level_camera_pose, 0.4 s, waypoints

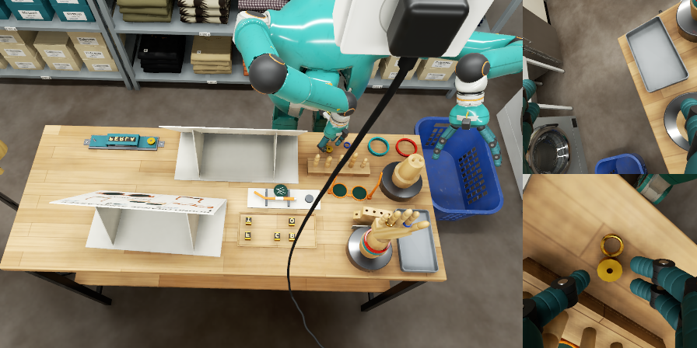R 254 1148 690, -1 100 0, 78 0 63, 36, tips 0 -27 145, 12 26 146, -12 26 147. L 559 895 503, 16 76 -63, -82 46 35, 126, tips 0 75 145, 12 -74 147, -12 -74 147. Base. Camera 2066, 1 89 45, 100 -1 0
R564787422499600500578500563036t500500500i500500500m500500500 L640724376516576437418546535126t500500500i500500500m500500500 B500500500

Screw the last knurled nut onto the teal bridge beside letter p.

R564793422500600500578499563037t500499500i500501500m500501500
